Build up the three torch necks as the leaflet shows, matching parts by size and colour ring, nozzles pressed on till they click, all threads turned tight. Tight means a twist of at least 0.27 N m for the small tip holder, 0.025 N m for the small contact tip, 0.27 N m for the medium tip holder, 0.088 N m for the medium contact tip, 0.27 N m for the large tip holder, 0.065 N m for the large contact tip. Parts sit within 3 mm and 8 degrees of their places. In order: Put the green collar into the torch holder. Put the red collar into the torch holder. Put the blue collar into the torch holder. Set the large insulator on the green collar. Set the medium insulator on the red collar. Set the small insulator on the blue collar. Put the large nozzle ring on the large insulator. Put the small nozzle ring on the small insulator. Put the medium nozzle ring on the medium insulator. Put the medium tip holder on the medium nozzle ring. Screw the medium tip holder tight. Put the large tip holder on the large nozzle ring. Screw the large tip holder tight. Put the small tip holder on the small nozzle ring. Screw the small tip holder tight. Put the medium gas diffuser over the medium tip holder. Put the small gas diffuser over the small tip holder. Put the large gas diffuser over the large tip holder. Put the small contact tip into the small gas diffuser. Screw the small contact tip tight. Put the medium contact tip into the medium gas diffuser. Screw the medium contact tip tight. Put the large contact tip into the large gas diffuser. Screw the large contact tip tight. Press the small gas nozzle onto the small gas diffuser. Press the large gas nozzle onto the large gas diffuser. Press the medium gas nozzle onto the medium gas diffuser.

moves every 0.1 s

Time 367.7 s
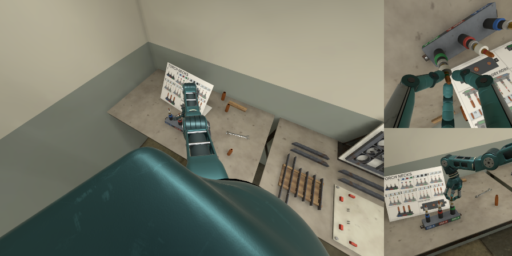C558 R497678378500596527501473596016t500484652i515508652m486508652e503605315

R501500501500441500500
R501500501500441500500
R501500501500441499500
R500500501500441499500
R499500501500441499500
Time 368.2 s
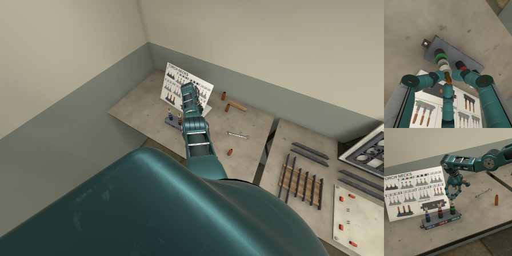C558 R497678378477596512414473544016t500484652i515508652m486508652e502606314

R499499502500441500500
R499500502500441500500
R500500502501441500500
R499500501501441500500
R499500501501442500500t500502500i498499500m502499500
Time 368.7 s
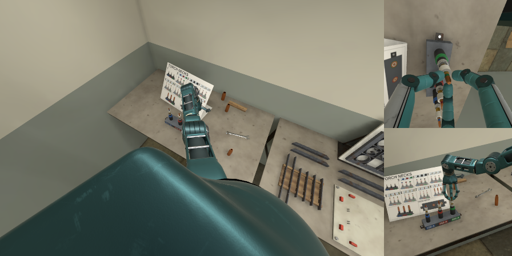C558 R497678378480596482429474434016t500484652i515508652m486508652e502610312

R499500501501446499500t500504500i496498500m504498500
R499500501501454499500t500504500
R499500501500470500500t500504500i496498500m504498500
R500500500500487501500t500504500i496497500m504497500
R501500500500503501500t500499500i500500499m504497500
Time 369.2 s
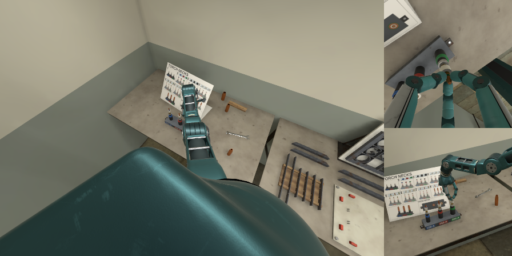C558 R497678379497597475487474404008t500488653i512507653m490506653e503611311

R502500499500516500500t500502498i495497497m504498497
R502500498500535500500t500506497i491495495m508496495
R502501498500551500500t500508496i490494494m510494493
R502500498500558500500t500507497i492495496m508495495
R501500498500559500500i491495495m509494494
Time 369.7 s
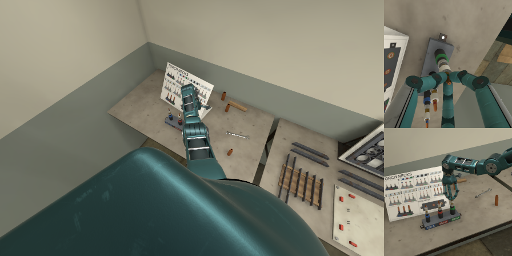C559 R497678378480597483429474435006t500489652i510506652m491505652e502611311

R501500498500559500500t500508496m511494493
R500500498499559500500
R500500498499559500500i490494495m510494494
R499500498500559500500m510494494
R499500498500559500500
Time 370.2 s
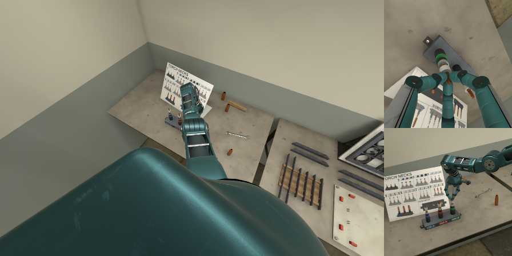C558 R497678378476597511410474535005t500489652i510506652m491505652e502607313

R498500498500559501500
R498500499500559501500
R498500499499559501500
R498500500500559501500
R498500501500559501500
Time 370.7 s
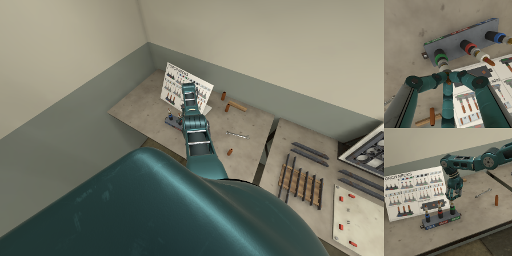C558 R497678378495596526481474595005t500489652i510506652m491505652e502605315

R498500501500559501500
R498500502500559501500
R498500502500559501500
R499500502500559500500
R499500503500559500500
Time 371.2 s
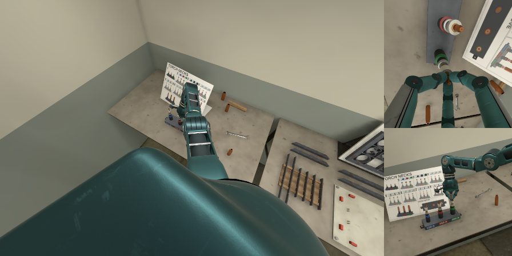C558 R496678378523596513582474550005t500489652i510506652m491505652e503606314

R500500503501560501500
R501500503501560501500i491494494m510493493
R501500503501559500500
R501500502500558500500m510493493
R502500502501558500500i491494495m510493494
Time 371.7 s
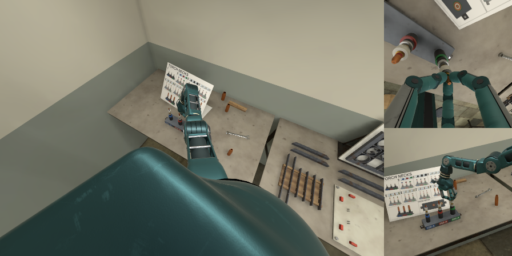C558 R497678378523597488587474457005t500489652i510506652m491505652e504610312

R502500502501555500500i491494495m510493494
R502500501501547500500i491494495m510492494
R501500501500528500500i491494495m510492494
Ri491494495m510492493
Rt500506497i493495496m509493494
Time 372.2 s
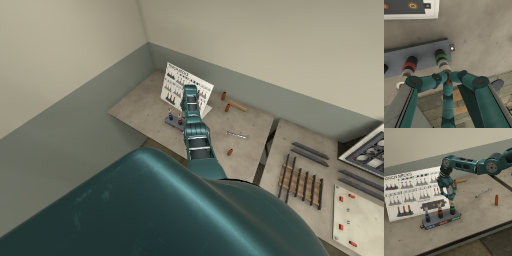C558 R497678379508597476532474409005t500489652i510506652m491505652e503611311

Rt500505498i494495497m508494495
Rt500504498i495496497m506495496
Rt500501499i498499499m502498499
R500500500500498500500t500499500i500500499m499500500
R500500500500493500500t500499500i501501500
R500500499500485500500t500498500i501501500m499501500
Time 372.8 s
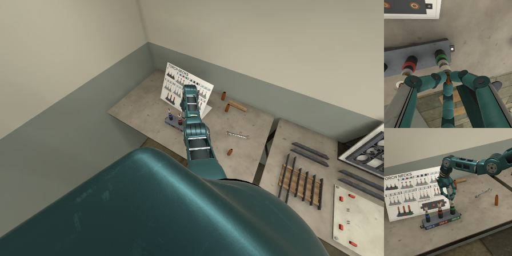C558 R497678379509597476534475410008t500488652i511506652m489506653e503611311

R499500498499468499500t500498500i502501500m498501500
R499500498499451499500t500498500m498501499
R498500498499442500500
R499500498500441500500
R500500498500441499500t500499500m499501500
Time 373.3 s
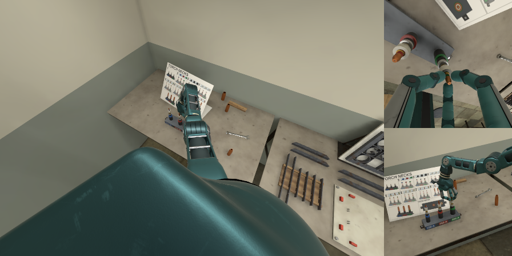C558 R497678378526596492591473470013t500486652i513508652m487507652e503610312

R500500498500441499500i501500500
R500500498499441500500t500499500
R501500498499441500500
R502499499500441500500
R502499499500442500500t500499500
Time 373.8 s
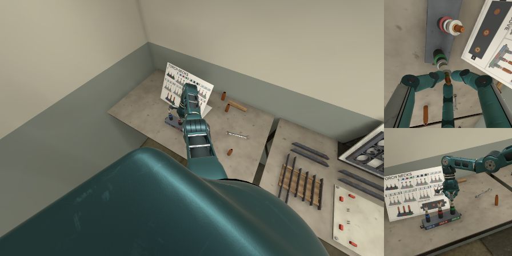C558 R497678378519596521567472568015t500484652i514508652m486508652e503608313

R502500499499442499500
R502500499499441499500
R501500499500441500500
R501500500500441500500
R501500501500441499500
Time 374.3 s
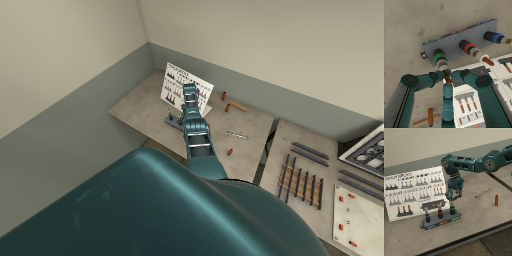C558 R497678378491596527470471591015t500484652i514508652m486508652e503607313

R501499501500441499500
R501499501500441499500
R500500501500441499500
R499500502500441499500
R499500502500441499500
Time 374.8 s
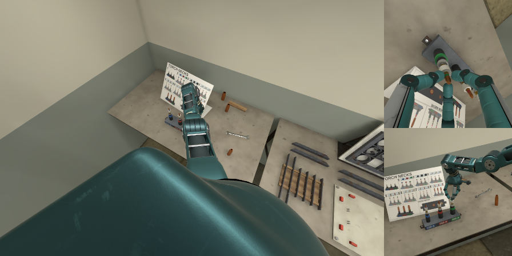C558 R497678378472596504405472513015t500484652i514508652m486508652e502607313

R500500502500441500500
R499500501500442500500
R499500501501442500500
R499500501501442500500t500502500i498499500m502499500
R499500501501446500500t500504500i496498500m503498500
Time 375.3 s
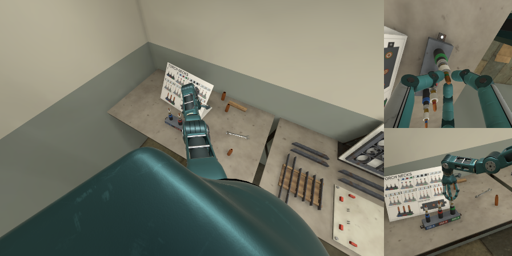C558 R497678378482596479437472427015t500484652i514508652m486508652e503609312

R499500501501454500500
R499500501500470500500t500504500i496498500m504498500
R500500500500487500500t500504500i499500500m504498500
R500500500500502500500t500499500m504498500
R501500499500516500500t500501499i495497497m503498498
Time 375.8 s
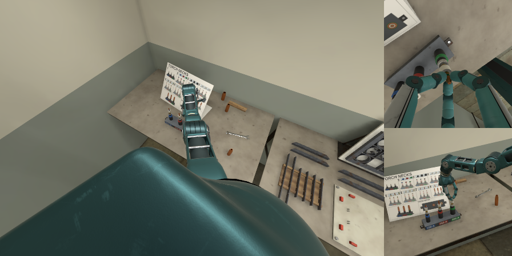C558 R497678379496596473484473405008t500488653i512507653m490506653e503609312

R502500499500535500500t500505497i491495495m507496495
R502500499500551500500t500507497i490494495m507496495
R502500499500558500500i492495496
R502500498500559500500i491494495m508496495
R501500498500559500500t500507497i490494494m509495495
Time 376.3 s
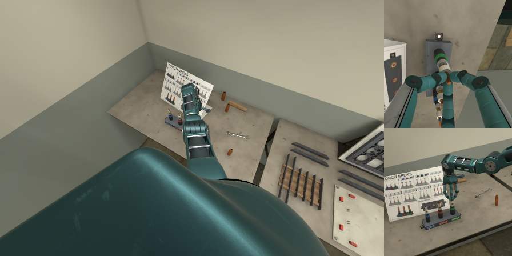C558 R497678378476596487416472452006t500489652i510506652m491505652e502609312

R500500497500560500500t500507496i489493494
R500500497500559500500
R499500498499559500500i490494494
R499500498499559501500i490494494m509494494
R498499498500559501500
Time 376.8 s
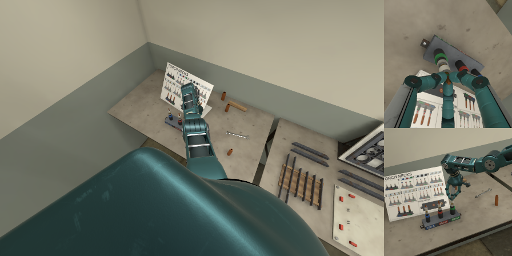C558 R497678378477596516421472554005t500488651i510506652m491505652e502608313

R498499499500559500500
R498500499499559500500
R497500500500559501500
R498499500500559501500
R498499501500559501500
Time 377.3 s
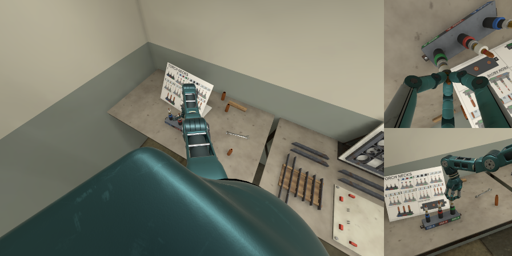C558 R497678378501596528503472596005t500488651i509505652m491505652e502607314

R498500502500559501500
R498500502500559501500
R498499502501559501500
R499500503501559500500
R499500503500559500500
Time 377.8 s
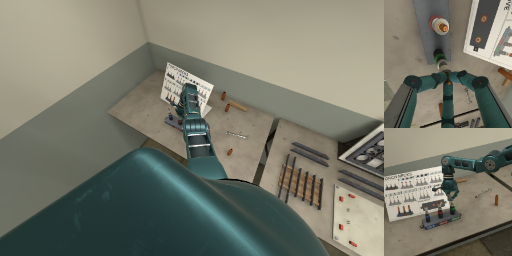C558 R496678378527596509591472530005t500489651i509505652m491505652e503608313

R500499503500559501500
R501500503501559501500
R501500502501559500500
R501499502501558500500
R501500502501554500500
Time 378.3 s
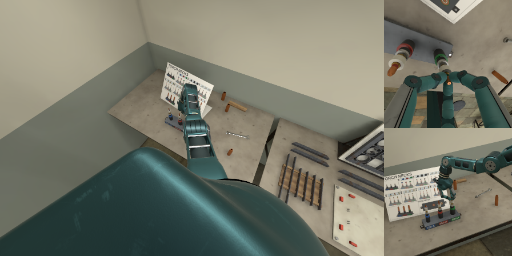C558 R497678378519596480568472432006t500489651i510506652m491505652e503609312

R501500502501547500500
R501499501501528500500t500507497i491493495m509493494
Ri491493494m509493494
R500500501500501499500i491493494m509493494
Ri490493494m509493494
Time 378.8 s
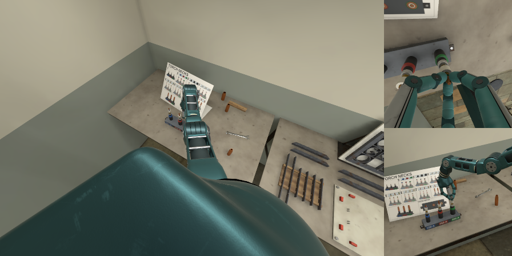C558 R497678379509596475531473409005t500489651i510506652m491505652e503610312

Ri490493494m509493494
Rt500505498i493495496m507495496
Rt500502499i497498499m502498499
R500500500499497500500t500499500i501500500m499500500
R500500500499493500500t500499500i501501500
R500500500500485500500t500498500i502501500m499501500
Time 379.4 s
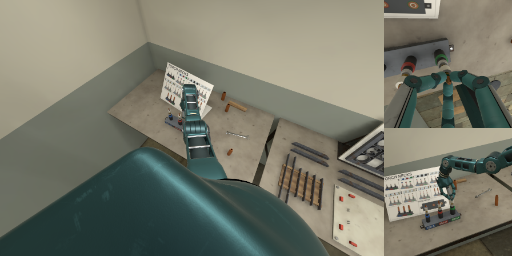C558 R497678379510596475535473411009t500488652i511506653m489506652e503609312

R499500498500467500500t500498499i502501499m499501499
R499500497499450500500t500499500
R499500497499443500500
R499500498500441500500t500499500i501501500m499501500
R499500498500441500500t500499501
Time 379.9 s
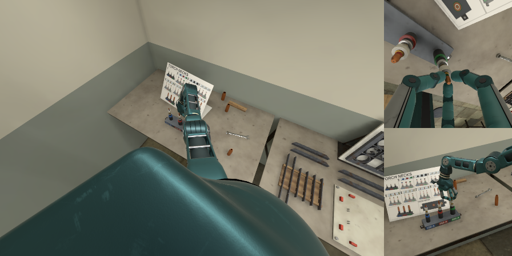C558 R497678378527596492591472470012t500486652i513508652m488507651e503609312

R500500498500441500500
R501500498499441500500t500499501m499501501
R501500498499441500500t500499500
R501499498500441500500i501500501
R502500498499442500500t500499500
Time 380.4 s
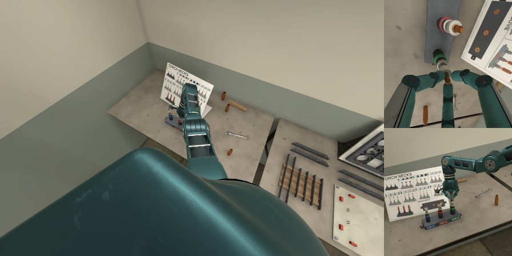C558 R497678378519596521567472568015t500484652i514508652m486508652e503608313

R502500499499442499500
R502499500500441499500
R501500499500441500500
R501500500499441500500
R501500501500441499500
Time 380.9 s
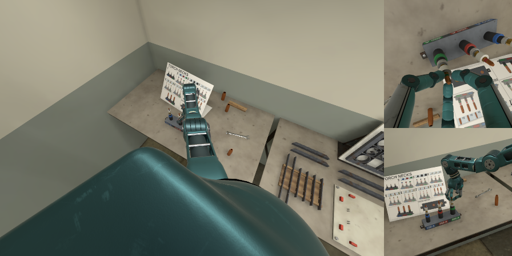C558 R497678378494596528480471594016t500484652i514508653m486508652e503607314

R501499501500441499500
R501499501500441499500
R500500501500441499500
R500501501500441499500
R500500502500441500500
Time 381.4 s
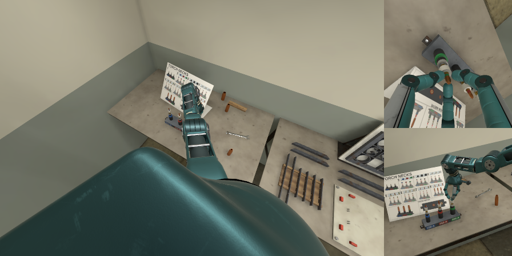C558 R497678378473596507407472524016t500484652i514508653m486508652e502608313

R499500502500442500500
R499500502500441500500
R498500501501441500500
R499499501501442500500t500503500i497498500m502499500
R499500501501446499500t500505500i495497500m504498500
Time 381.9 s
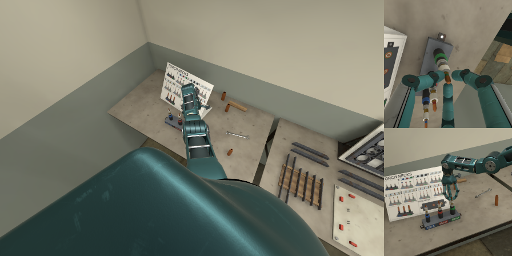C558 R497678378481596479437472427016t500484652i514508653m486508652e503609312

R499500501501454500500m504497500
R499500500500470500500t500505500i495497499m505497500
R500500500500487500500t500499500i499499499m505497500
R500500500500503500500t500502499i496498498m503499499
R501500500500516500500t500505497i492495495m506496495
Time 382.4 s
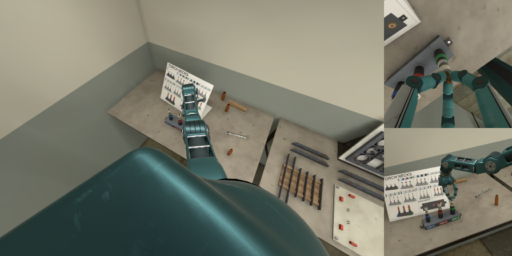C558 R497678379496596473484473405008t500487653i511506653m490506654e503609312

R502500499500535500500t500509496i488493494m509495494
R502500499500551501500t500507497i491494495m507496495
R502500498500558500500m508496495
R502500498500559500500t500507496i490494494m509495494
R501500497500559500500t500508496i489493494m510494494
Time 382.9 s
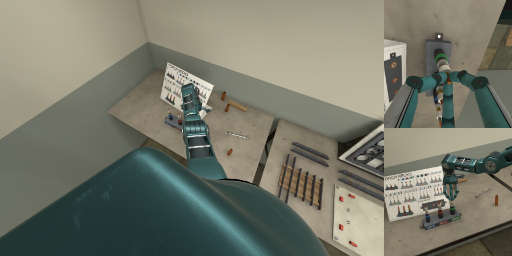C558 R497678378475596487416472453006t500489652i510506653m491505652e502609312

R500500497500559500500i488493493
R499499498499559500500
R499499498499559500500
R498499498500559500500
R498499498500559501500
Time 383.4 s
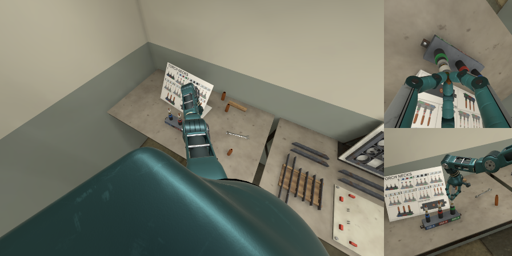C558 R497678378478596517421472554005t500489652i510506653m491505652e502608313

R497500499500559501500
R497500500499559501500
R497499500500559501500
R497499501500559501500
R498500501500559501500
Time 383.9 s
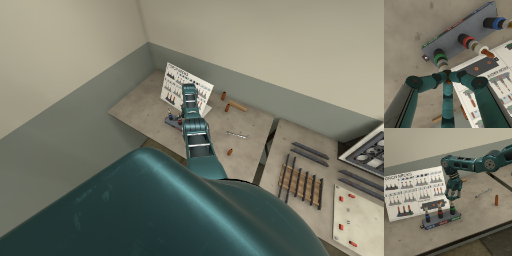C558 R497678378501596528502472596005t500489652i510506653m491505652e502607314

R498500502500559501500
R498499502501559501500
R499499503501559501500
R499500503500559501500
R500500503500559500500
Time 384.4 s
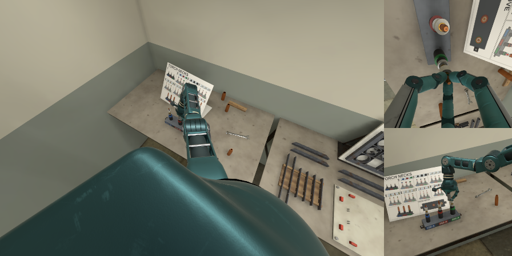C558 R496678378526596509591472531005t500489652i510506653m491505652e503607314

R500500503501559500500
R501500503501559500500
R501500503501559500500i489493494m511493494
R502500502501559500500
R502500502501554500500
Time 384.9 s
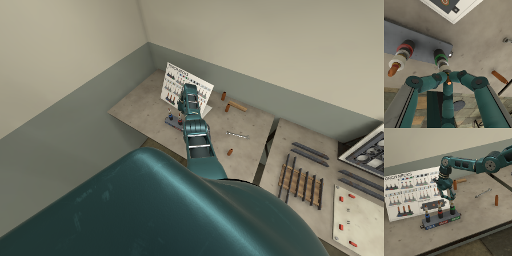C558 R497678378520596480568472432005t500489652i510506653m491505652e503609313

R502500501501546500500
R501500501501528500500
R500500501500510500500
hold
R500500500
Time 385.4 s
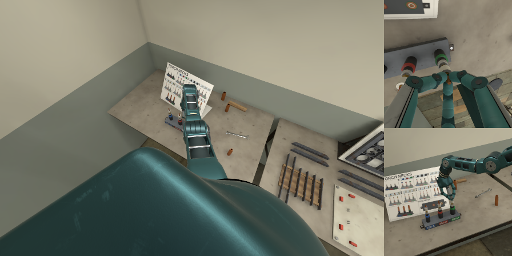C558 R497678379509596474531473409005t500489652i510506653m491505652e503609313

hold
hold
Rt500506497i492495495m508494495
R500500500500498500500t500502499i497498498m503498498
R500500500500493500500t500499500i501500500m499500500
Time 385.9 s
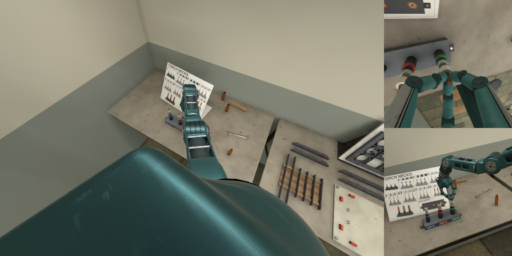C558 R497678379509596475532473409006t500489652i510506653m490506653e503609312

R500500500500485500500t500499500m499501500
R499500499500470500500t500498500i501501500m499501500
R499500498499456500500t500497500i502501500m498501500
R499500498499450500500t500496500i503502500m497502500
R499500498500448500500t500498500
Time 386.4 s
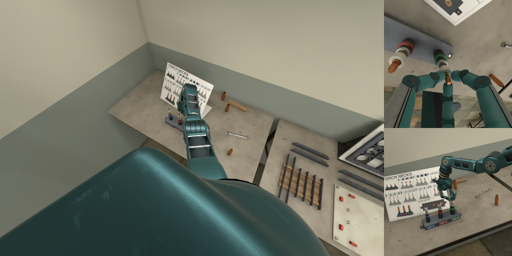C558 R497678378525596487584472453014t500484652i513508653m487508653e503609312

R499500498500448500500
R500500498500448500500
R501499498500448500500i500500499
R501500498499448500500t500499500
R501500499499448500500
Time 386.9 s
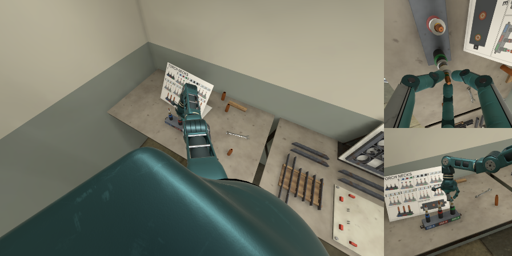C558 R497678378525596513586472543016t500484652i514508652m486508653e503608313

R501499499500448500500
R501500498500448500500
R501500498499448499500
R502499499499449499500
R502500500500449500500t500502500i498499500m504498499
